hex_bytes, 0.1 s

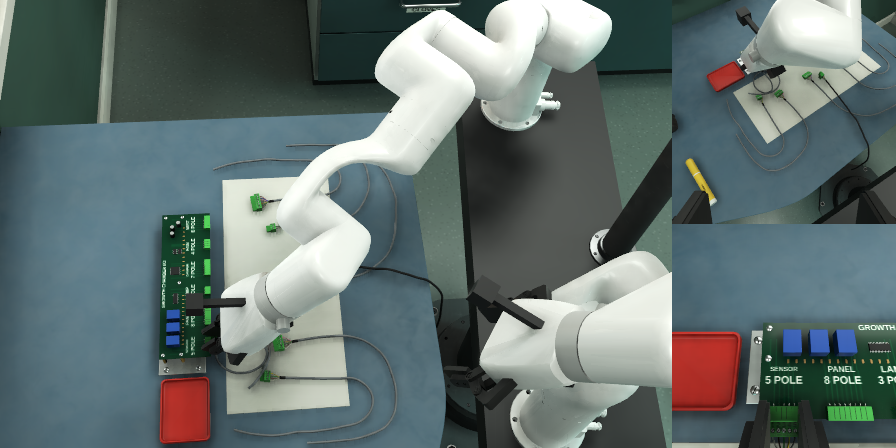R -124 1188 486, -60 80 -5, -9 0 100, 18. L 214 932 378, -56 76 31, 50 2 86, 89. Camera 1249, 4 86 50, 100 -5 0

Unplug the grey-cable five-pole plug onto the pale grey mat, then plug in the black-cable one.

7E77E97EC8137E37FCFFF800800800800800800000
